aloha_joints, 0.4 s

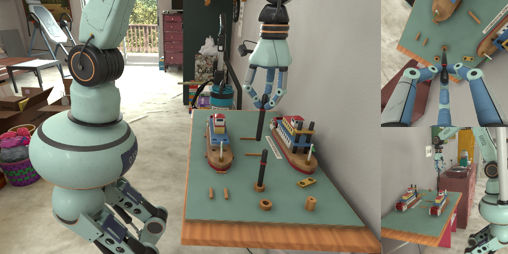R joints 15 11 100 3 59 -26, 438 -117 257, 1 -1 -100, 98 18 0, 8, tips 0 -13 146, 11 6 146, -10 5 146. Torso joints 232. Base. Camera 316 -703 451, -9 90 -42, 99 11 1
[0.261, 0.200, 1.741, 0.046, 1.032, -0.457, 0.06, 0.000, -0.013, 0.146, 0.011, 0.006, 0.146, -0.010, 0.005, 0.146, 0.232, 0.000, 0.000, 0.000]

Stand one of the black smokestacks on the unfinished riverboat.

[0.095, 0.093, 1.950, 0.019, 0.936, -0.209, 0.00, 0.000, -0.002, 0.140, -0.004, -0.002, 0.137, 0.006, -0.003, 0.137, 0.232, 0.000, 0.000, 0.000]
